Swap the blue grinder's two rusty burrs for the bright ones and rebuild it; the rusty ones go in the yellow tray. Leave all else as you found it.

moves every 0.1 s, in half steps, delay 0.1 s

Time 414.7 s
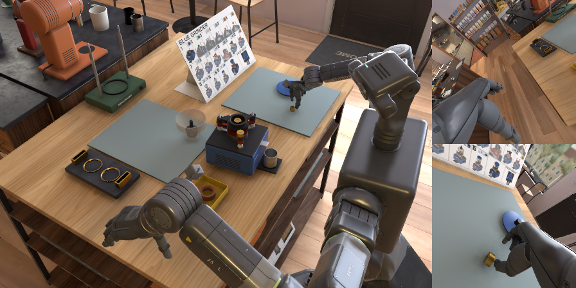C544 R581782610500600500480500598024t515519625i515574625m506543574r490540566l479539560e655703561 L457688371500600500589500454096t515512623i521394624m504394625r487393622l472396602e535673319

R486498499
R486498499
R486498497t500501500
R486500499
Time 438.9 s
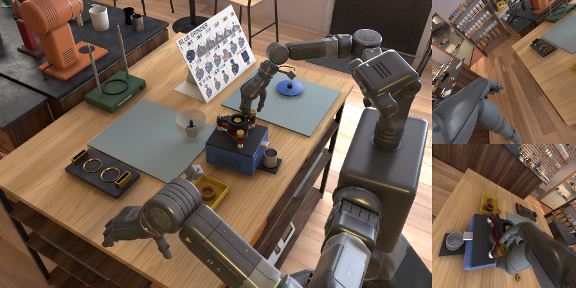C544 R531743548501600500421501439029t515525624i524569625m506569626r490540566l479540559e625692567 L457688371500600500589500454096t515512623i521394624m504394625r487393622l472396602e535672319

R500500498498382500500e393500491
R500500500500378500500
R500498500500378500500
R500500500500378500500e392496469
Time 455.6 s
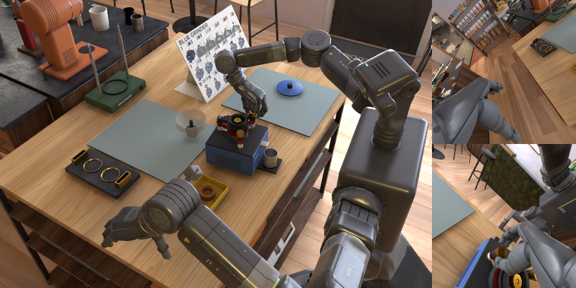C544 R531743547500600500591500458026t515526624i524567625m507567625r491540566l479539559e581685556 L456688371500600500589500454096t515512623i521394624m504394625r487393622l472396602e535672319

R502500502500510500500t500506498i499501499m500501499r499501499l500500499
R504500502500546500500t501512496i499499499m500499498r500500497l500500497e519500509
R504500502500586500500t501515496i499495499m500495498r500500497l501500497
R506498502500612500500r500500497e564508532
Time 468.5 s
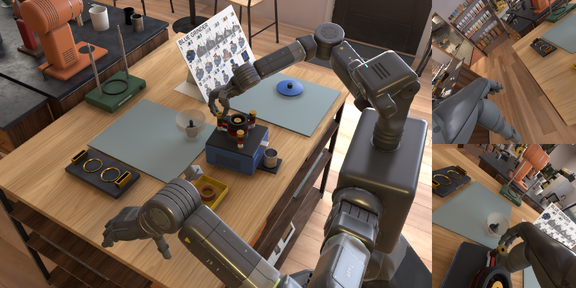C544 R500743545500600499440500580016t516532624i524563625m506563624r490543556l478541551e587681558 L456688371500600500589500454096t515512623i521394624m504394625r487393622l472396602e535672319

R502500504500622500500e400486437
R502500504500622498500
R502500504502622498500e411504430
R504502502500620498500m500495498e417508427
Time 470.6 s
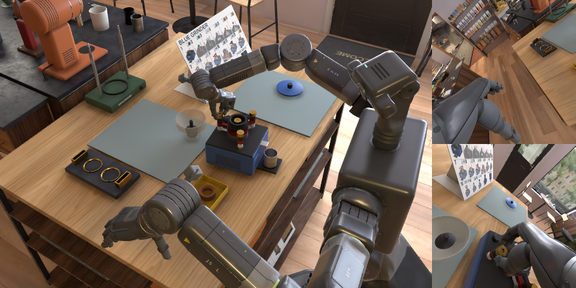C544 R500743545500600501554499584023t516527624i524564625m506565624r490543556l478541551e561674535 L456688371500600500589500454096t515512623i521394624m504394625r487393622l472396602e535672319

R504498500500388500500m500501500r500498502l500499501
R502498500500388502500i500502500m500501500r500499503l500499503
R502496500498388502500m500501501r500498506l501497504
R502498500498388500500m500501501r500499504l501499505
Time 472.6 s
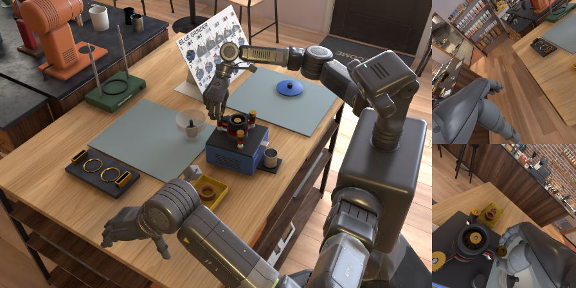C544 R500743545500600499451499413028t515525624i524569625m506569625r490540566l478539560e585702559 L456688371500600500589500454096t515512623i521394624m504394625r487393622l472396602e535672319

hold
R502498502500502500500t500506500i500495500m500495500
Rt500510500i500490500
R502500502500504500500t500505500m500495500
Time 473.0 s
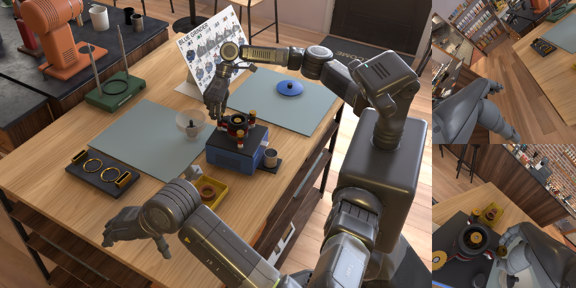C544 R500743545500600500451500413026t515526624i524568625m506567625r490540566l478539560e584701559 L456688371500600500589500454096t515512623i521394624m504394625r487393622l472396602e535672319

R502500500500510500500t500499500i500498500m500495500
R502500500500544500500t500502499m500497499
R502500502502582500500t501510498i499496499r500500499l501500499
R504498502500600500500t502518495i499493498m500496498r500500497l501500497e578478529
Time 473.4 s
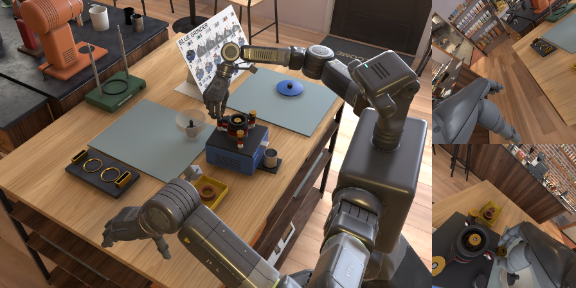C544 R500743545500600500441500419020t515527625i524562625m506562626r490540566l478539560e587701561 L456688371500600500589500454096t515512623i521394624m504394625r487393622l472396602e535672319

R504498500500598502500t503521494i498491497m499493497
R502498500498594502500t503519494m499492496r500500497l501500497
R502498500500592502500i498490497m499491496r500500497l501500497
R502498500500590500500r500500497
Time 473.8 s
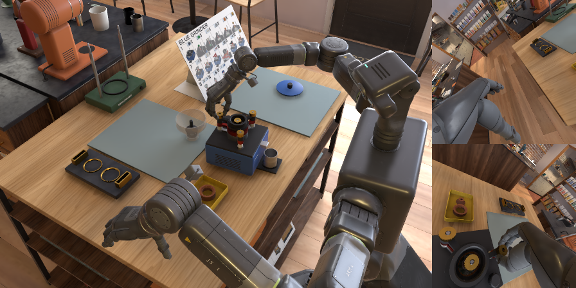C544 R500743545501600501404501472016t514531624i524562625m506563625r490540563l479539557e599697565 L456688371500600500589500454096t515512623i521394624m504394625r487393622l472396602e535672319

R500498502500594500500r500500497l500500498
R500498502500598500500
R502498502500604502500r500501498l500501498
R502498502500608502500
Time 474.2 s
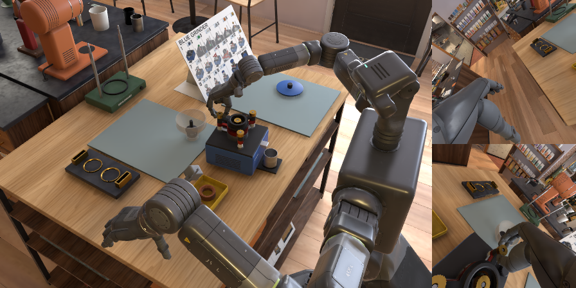C544 R500743545501600500406501534016t514531624i524562626m506563625r491540559l479539554e597692564 L456688371500600500589500454096t515512623i521394624m504394625r487393622l472396602e535672319

R500498502500612500500e422484465
R500498502500614500500r499501498l500501499
R502498502500614500500
R502498502500614500500e412490442
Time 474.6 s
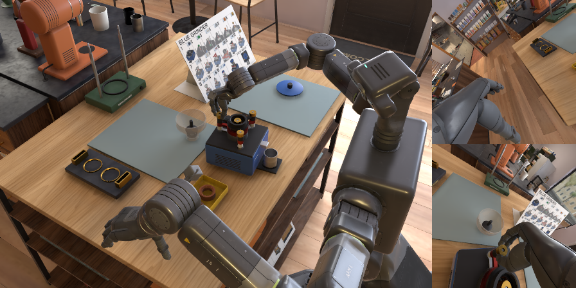C544 R500743545500600500463500593016t515531624i524562626m506563625r490541557l479541552e579690555 L456688371500600500589500454096t515512623i521394624m504394625r487393622l472396602e535672319

R502498502500612498500t503516495i499491497m500493497r500502499l500501499e415466433
R504498502500612498500t502512497i499493498m500494498e421450421
R504498502500612498500t502514496i499492498e424454415
R504498502500612500500t503516495i498492497m500493497e433478420
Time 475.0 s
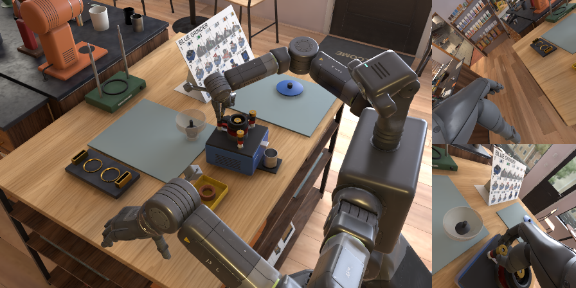C544 R500743545500600500538500592017t515530625i524561626m506563625r490543556l478542551e563683541 L456688371500600500589500454096t515512623i521394624m504394625r487393622l472396602e535672319

R504498502502608500500t503519494i498491497m500492497
R504498502500602500500e446524435 Le500498500
R504498502500578500500e456514443
R504496500500542500500
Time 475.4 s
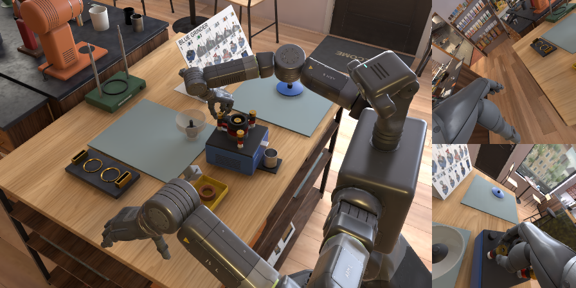C544 R500743545500600500586500551016t515530625i524561625m506562625r490543556l478542551e555685531 L456688371500600500589500454096t515512623i521394624m504394625r487393622l472396602e535672319

hold
Rt502513496i499493498m500495498
Rt502515496m499494498
Rt502512497i499494498m499495498
Rt500504499i499498499m500498499
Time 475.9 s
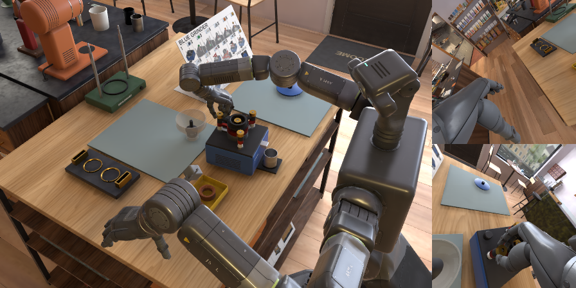C544 R500743545500600500594500534017t515530625i524561626m506562625r490543556l478542551e552685527 L456688371500600500589500454096t515512623i521394624m504394625r487393622l472396602e535672318

R504498502500488500500t500499500i500501500m501501500
R502498502500454502500i500501500m501502500
R502498502500416502500t500499500i500502500m500502500e538446536
R504496502500392500500t500498500i500502500m500503500
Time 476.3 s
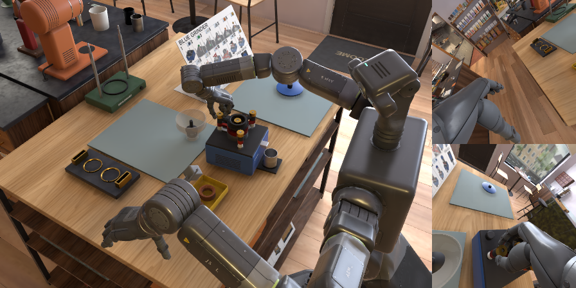C544 R500743545500600500581500558021t515528625i525564626m507565625r490543556l478542551e556680531 L456688371500600500589500454096t515512623i521394624m504394625r487393622l472396602e535672319

R504498502500388500500t500495500i499506500m500505500r500499501l500499501e555440542
R502496500498388500500t500496500m500504500r500499502
R502498500498388500500t500499500i500503500r500498506l501498505
R504498500500388500500r500499504l500499504e577488565
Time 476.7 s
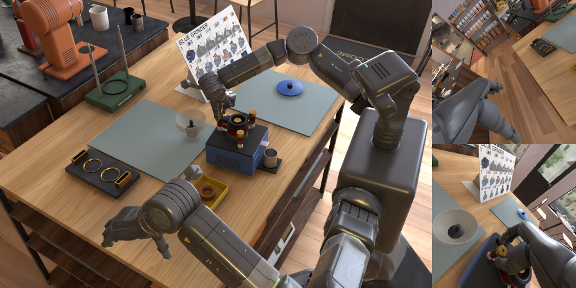C544 R500743545500600500527500596030t515524625i524569626m507569625r490542557l478541552e564672537 L456688371500600500589500454096t515512623i521394624m504394625r487393622l472396602e535672319

R502498500500388502500
R502498500500388502500r500498503l501499503
R502498502500390500500r500498503
R504498502498388500500r500499503l501499503e584518553
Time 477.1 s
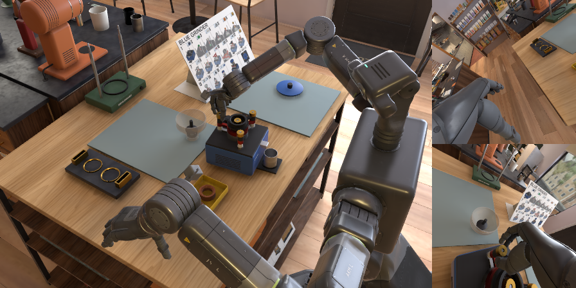C544 R500743545500600500452500588029t515525625i524569626m507569625r490539563l479539557e580671550 L456688371500600500589500454096t515512623i521394624m504394625r487393622l472396602e535672319

R502498502498390500500
R502498502498398502500r500501501
R502500502498410502500r500501501
R500500504498418500500r500501501l500501501e531530520
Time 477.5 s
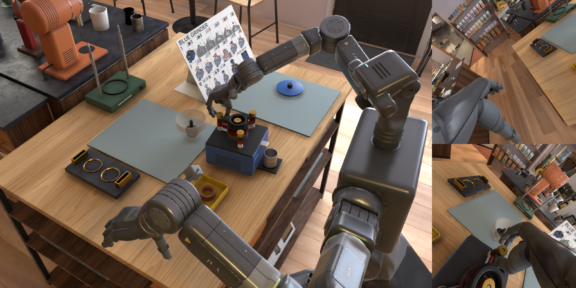C544 R500743544501600501406500534029t515525625i524569626m507569625r490540565l479538559e595675559 L456688371500600500589500454096t515512623i521394624m504394625r487393622l472396602e535672319

R500498504498420500500
R498498504498422502500e507562518
R500500504498420502500e497588516 Le502500500
R502500504500414500500e476596508
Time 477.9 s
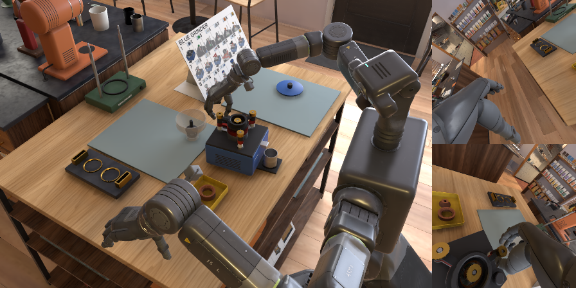C544 R500743545500600500403500474029t515525625i524569626m507569625r490540566l479539560e599688564 L456688371500600500589500454096t515512623i521394624m504394625r487393622l472396602e535672319

R502500504500408500500e458588495
R502500502500398500500
R502500500500398500500
R500496498498428502500
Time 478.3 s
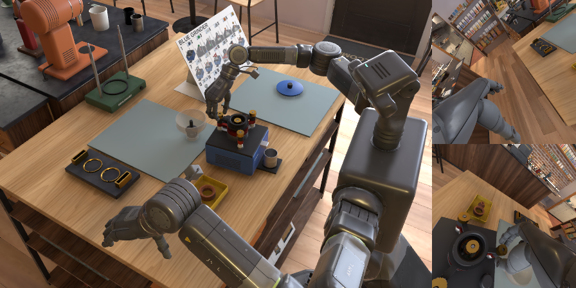C544 R500743545500600500440500420029t515525625i524569626m507569625r490540566l479539560e588701561 L456688371500600500589500454096t515512623i521394624m504394625r487393622l472396602e535672319

hold
hold
R504498502502500500500
R504498502
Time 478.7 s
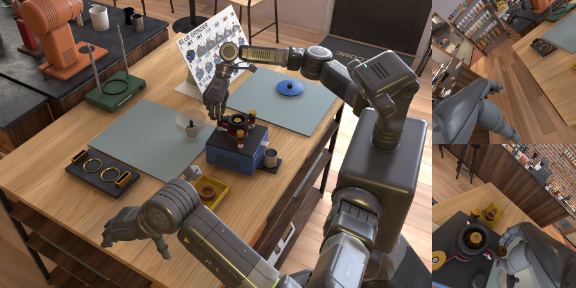C544 R500743545500600499451499413029t515525625i524569626m507569625r490540566l479539560e584702559 L456688371500600500589500454096t515512623i521394624m504394625r487393622l472396602e535672319

Rt500507500i499494500m500494500
R500498500500502500500m500489500
Rt500506500i500494500m500494500
R502498502500504500500t500501499i500494499m500499499
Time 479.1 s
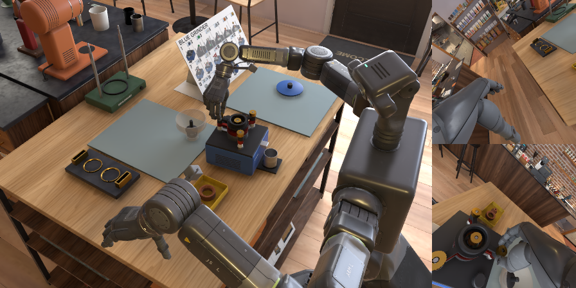C544 R500743545500600500451500413019t515529625i523564626m507563626r490540566l479539560e584701559 L456688371500600500589500454096t515512623i521394624m504394625r487393622l472396602e535672319

R502498502500526500500t500509497i500497499m499497498l500500499
R502500502502566500500t501515495i499495498m499493497r500500497l500500497
R504498502500592500500t501515496e572482529
R504498502500598502500r500500497l501500497
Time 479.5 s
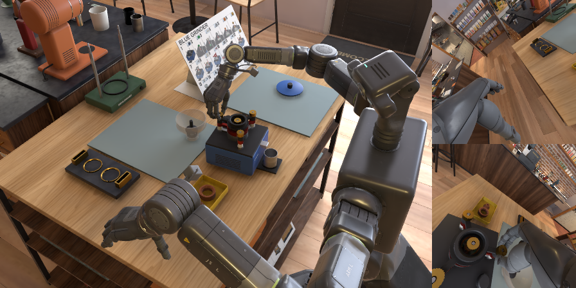C544 R500743545501600501428501430017t515530624i524562625m506563625r490540564l479539558e589701561 L456688371500600500589500454096t515512623i521394624m504394625r487393622l472396602e535672319

R502498500500596502500t501514496i499494498m500493497r500500497l501501498
R502498500500594502500t502515496i498493498m500492497l501501498
R502498500498592500500t502517495i498492498m500491497r500500497l500500498
R502498500498592500500l500500498
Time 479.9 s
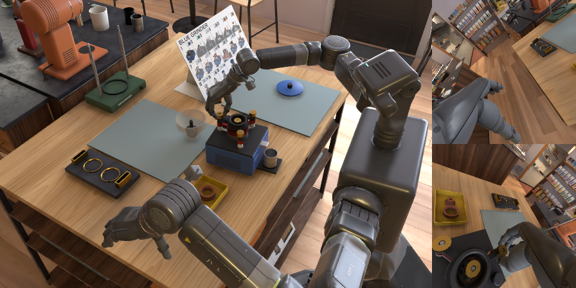C544 R500743545500600501401500487016t515531624i524562625m506563625r491540561l479540555e600696565 L456688371500600500589500454096t515512623i521394624m504394625r487393622l472396602e535672319

R502498502500596500500i499492497m500490496r500501497l500500498
R502498502500600500500l500501498
R500498502500606500500
R500498502500610500500r499501498l500501498e422482467
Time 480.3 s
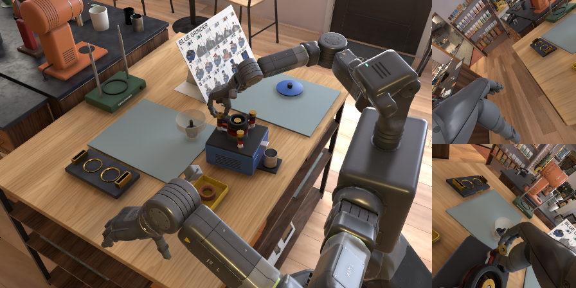C544 R500743545500600500413500550016t515532624i524562625m507563626r491541558l479541552e596692564 L456688371500600500589500454096t515512623i521394624m504394625r487393622l472396602e535672319

R502498502502614500500
R502498502502614498500
R502498502500614498500t503517495m499491496r500502499e406500444
R502498502500614498500e412480436
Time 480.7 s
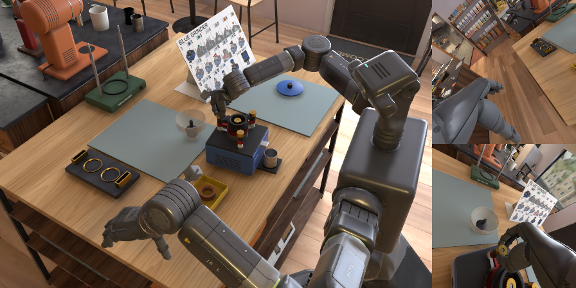C544 R500743545500600500482500598016t515531624i524561625m506563625r490542556l478541551e576690554 L456688371500600500589500454096t515512623i521394624m504394625r487393622l472396602e535672319

R504500502500612500500e419458427 Le500500500
R504498502500612500500e424446419
R504498502500614500500e428458415
R502496502500610500500
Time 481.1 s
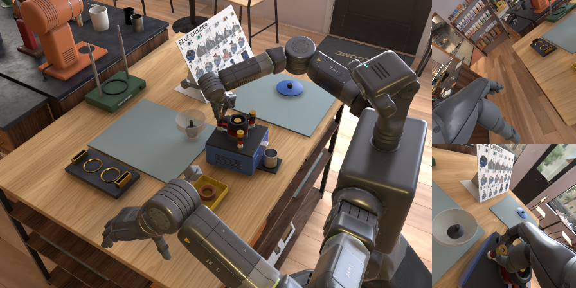C544 R500744545500600500555500583015t515531624i524561625m506562625r490543555l478541551e562682539 L456688371500600500589500454096t515512623i521394624m504394625r487393622l472396602e535672319

R504496502500606500500e441524432 Le500498500
R504500502500594498500e450522435
R504496502500560500500
hold
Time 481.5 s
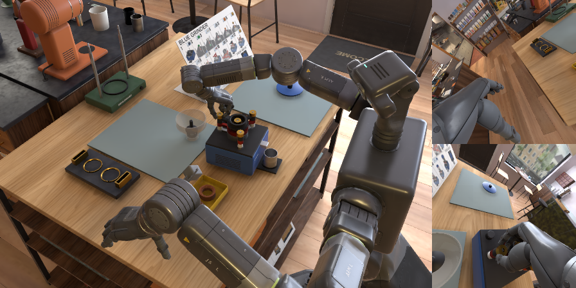C544 R500744545500600500592500539015t515531625i524561625m506562625r490543555l478541551e554685529 L456688371500600500589500454096t515512623i521394624m504394625r487393622l472396602e535672319

R504498502500504500500
hold
hold
Rm500493498
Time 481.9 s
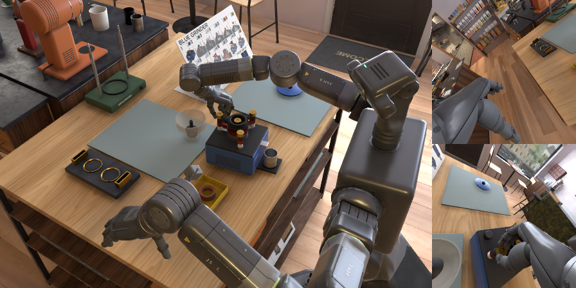C544 R500743545500600500594500534015t515531625i524561625m506562625r490543555l478541551e552686527 L456688371500600500589500454096t515512623i521394624m504394625r487393622l472396602e535672319

Rt501508498i499496499m500497499
R504496502500490500500t500499500i500501500m500500499
R504498502500456502500m500501500e519462517
R504498502500416502500t500499500i500502500m500502500
R504496502500392500500t500498500i500502500m500502500
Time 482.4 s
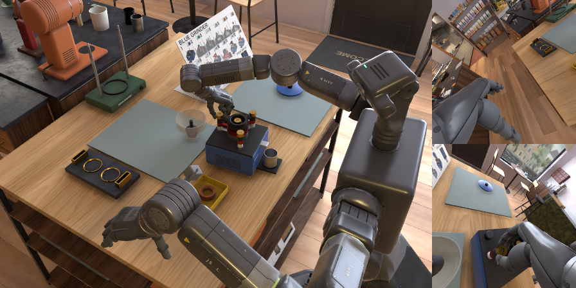C544 R500743545500600500590500544019t516529625i524563625m506563625r490543555l478541551e553683528 L456688371500600500589500454096t515512623i521394624m504394625r487393622l472396602e535672319

R504498500500388500500t499497500i500503500m500503500
R502498500500388500500t499496499i500504500m500504500r500499502l501498502e563452548
R502498500500388500500t499497499r500498506l500498505e570470557
R502498500500388500500i499503500m501502500r500498504l500499504
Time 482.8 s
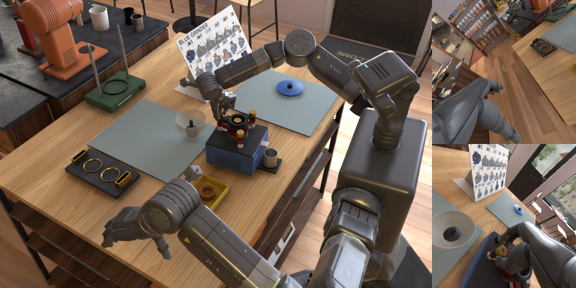C544 R500743545500600500536500593025t515526625i524566625m506567625r490543556l479541551e564672538 L456688371500600500589500454096t515512623i521394624m504394625r487393622l472396602e535672319

R502498500498388500500t500501500r500497504l500501504
R502498500498388500500t500501500r500499505l501500504
R504498500500388502500l501499504
R504498502500388502500r500501503e588518554
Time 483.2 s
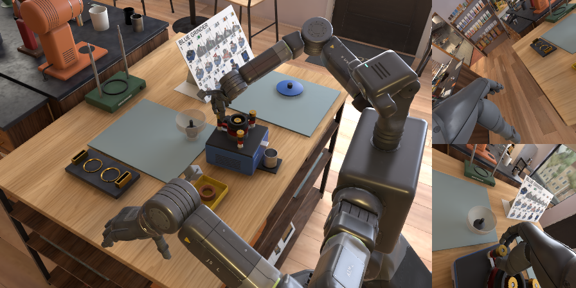C544 R500743545501600500452500588029t515525624i523569625m507568625r490540564l479540558e584672553 L456688371500600500589500454096t515512623i521394624m504394625r487393622l472396602e535672319

R502498502498390500500r500500502
R502498502498400500500
R500498504498410502500
R500500504498416502500e531530520
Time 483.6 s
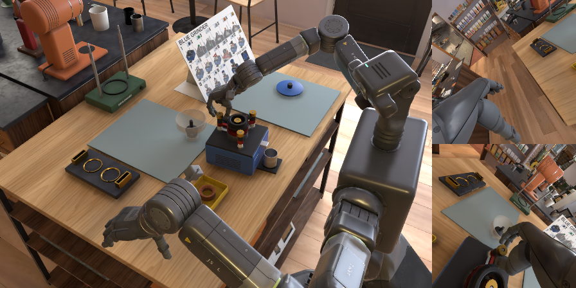C544 R500743544501600501406501535029t515525624i523569625m507568625r490540566l479539559e597677561 L456688371500600500589500454096t515512623i521394624m504394625r487393622l472396602e535672319

R500500504498420500500
R500500502498422500500e507562518
R500498502498420500500e497590516 Le500500500
R502500504500414500500e481602509
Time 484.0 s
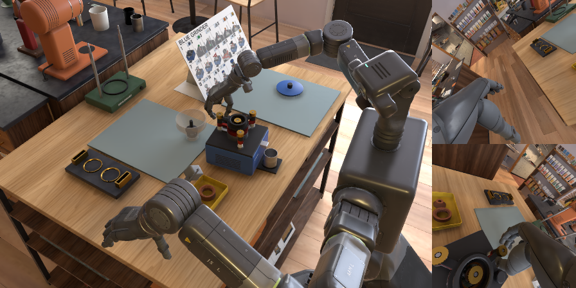C544 R500743544501600500402501480029t515525624i523569625m507568625r490540566l479539559e599688564 L456688371500600500589500454096t515512623i521394624m504394625r487393622l472396602e535672319

R502500504500408500500e458588495
R502500502500398500500
R500498500498398502500
R500498498498430502500
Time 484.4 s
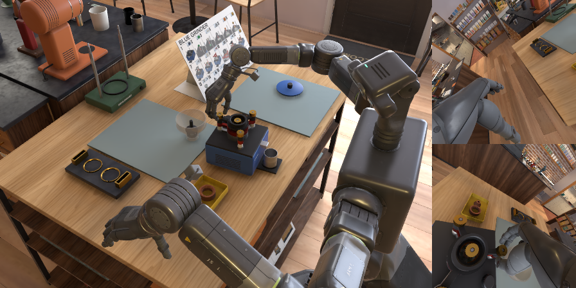C544 R500743545501600501426501432029t515525624i523569625m507569625r490540566l479539559e592700563 L456688371500600500589500454096t515512623i521394624m504394625r487393622l472396602e535672319

R502498500500470500500
hold
hold
R502498500500500500500
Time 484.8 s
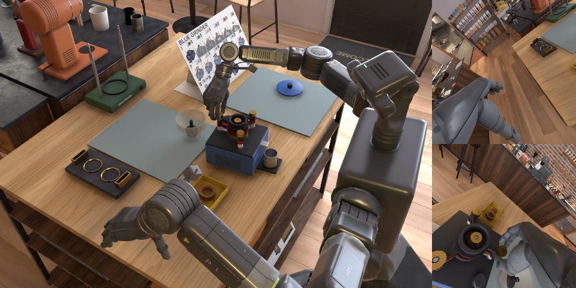C544 R500743545500600500451500413029t515525624i523569625m507569625r490540566l479539559e585702559 L456688371500600500589500454096t515512623i521394624m504394625r487393622l472396602e535672319

hold
Rt500505500i500496500m500495500
R502500502500502500500t500510500i500490500m500490500
Rt500502500i500499500m500499500
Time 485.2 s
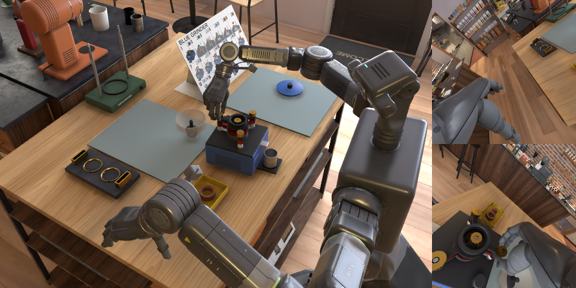C544 R500743545500600500451500413027t515526624i523568625m507567625r490540566l479539559e584701559 L456688371500600500589500454096t515512623i521394624m504394625r487393622l472396602e535672319

R502498502500504500500t501506498i500499499m500499498r500501498l500500499
R502498502500526500500t501512496i499498498m499496497r500500497l500500497
R502498502500566500500t501515495i499495498m499494497r500500497l501500497
R504498500500592502500r500500497e576482531
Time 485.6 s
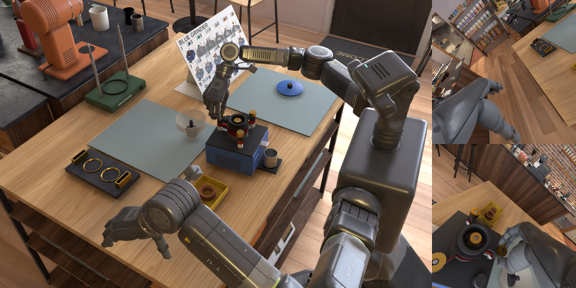C544 R500743545501600500446500416018t515530624i523564624m506563624r490540564l479539558e586702560 L456688371500600500589500454096t515512623i521394624m504394625r487393622l472396602e535672319

R504496500500600502500t501508498i500496500m500498500r500500497l501501497
R502496498500596502500t501508498m500497500r500500497
R500498498500592500500t502510498i499494499m500495499r500500497l500500498
R500498500500590500500t502512497r500500497l500500498
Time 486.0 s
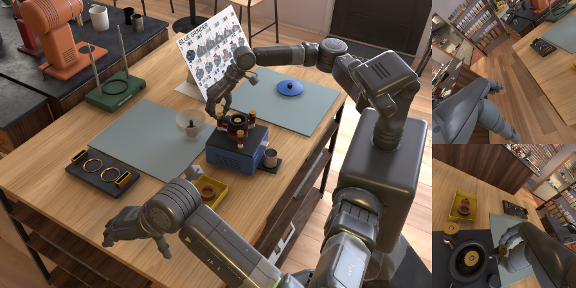C544 R500743545500600501406501465017t514531623i524564625m506563624r491540561l479540555e598697565 L456688371500600500589500454096t515512623i521394624m504394625r487393622l472396602e535672319

R500498500500592500500t503514496i499494498m500495498l500500498
R502498500500596500500t503515496i499492498m500493498r499501498l500501498
R500498500500600500500
R500500502500606500500l500501499
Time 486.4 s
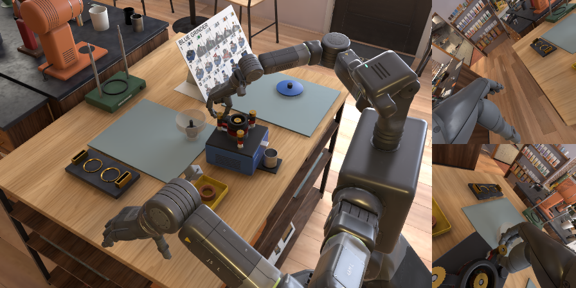C544 R500743545500600500403500526016t514532624i524564625m506563625r490540558l479540552e598693564 L456688371500600500589500454096t515512623i521394624m504394625r487393622l472396602e535672319

R500500502500612500500r500501499l500501499
R500500502500614500500e413490460
R500500502500614498500
R502500502502614498500t503516495r500502499e408492444
